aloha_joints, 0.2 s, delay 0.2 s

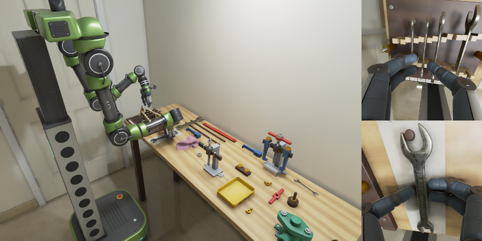R joints 4 -1 97 52 -94 94, 465 -134 854, 1 20 -98, -6 -98 -21, 21, tips 0 -20 129, 12 18 130, -12 18 130. L joints -7 6 116 37 -110 112, 477 125 984, 5 9 -99, -1 -100 -9, 16, tips 0 17 145, 12 -16 146, -12 -16 146. Torso joints 694. Base. Camera -190 -1183 1679, 51 70 -50, 80 -60 -2
[-0.119, 0.104, 2.016, 0.639, -1.923, 1.949, 0.13, 0.000, 0.017, 0.145, 0.012, -0.016, 0.146, -0.012, -0.016, 0.146, 0.073, -0.012, 1.687, 0.908, -1.645, 1.641, 0.16, 0.000, -0.020, 0.129, 0.012, 0.018, 0.130, -0.012, 0.018, 0.130, 0.694, 0.000, 0.000, 0.000]

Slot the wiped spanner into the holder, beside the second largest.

[-0.119, 0.105, 2.016, 0.640, -1.924, 1.949, 0.17, 0.000, 0.020, 0.145, 0.012, -0.019, 0.146, -0.012, -0.019, 0.146, 0.072, -0.015, 1.688, 0.915, -1.640, 1.637, 0.05, 0.000, -0.011, 0.130, 0.012, 0.012, 0.131, -0.012, 0.012, 0.131, 0.694, 0.000, 0.000, 0.000]
